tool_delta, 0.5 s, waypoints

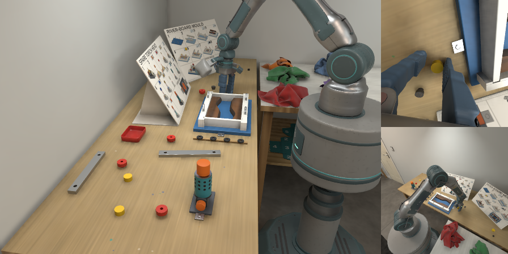R 154 586 1410, -6 100 -7, -70 -9 -71, 40. Base. Camera 598, 0 48 88, 100 0 0

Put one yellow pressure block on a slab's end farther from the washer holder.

R500500500501499500460 B500500500
